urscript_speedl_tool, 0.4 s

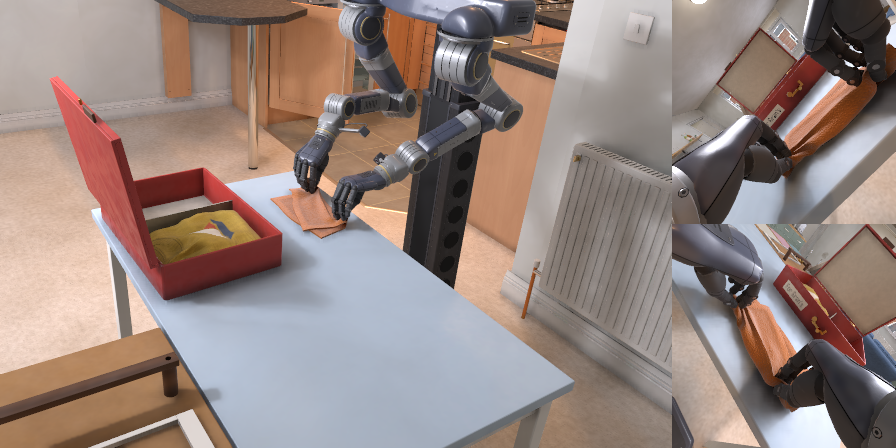R -19 745 1580, -9 99 -6, -51 -10 -86, 1, tips 14 37 125, 21 53 126, 5 54 126, -13 47 122, -28 49 110. L 59 748 1434, -36 88 -32, 85 45 28, 0, tips 14 -42 124, 18 -56 125, 4 -56 127, -13 -48 122, -27 -51 109. Base. Camera 776, 3 48 88, 100 -6 0

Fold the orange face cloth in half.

speedl(in_tool([0.001, -0.008, 0.011, 0.22, 0.09, 0.14]), a=5) # right
rq_move(255) # right
set_thumb([0.000, 0.000, 0.000]) # right
set_index([0.000, 0.000, 0.000]) # right
set_middle([0.000, 0.000, 0.000]) # right
set_ring([0.000, 0.000, 0.000]) # right
set_little([0.000, 0.000, 0.000]) # right
speedl(in_tool([0.000, 0.000, 0.000, 0.00, 0.00, 0.00]), a=5) # left
rq_move(255) # left
set_thumb([0.000, 0.000, 0.000]) # left
set_index([0.000, 0.000, 0.000]) # left
set_middle([0.000, 0.000, 0.000]) # left
set_ring([0.000, 0.000, 0.000]) # left
set_little([0.000, 0.000, 0.000]) # left
set_base([0.000, 0.000, 0.000])
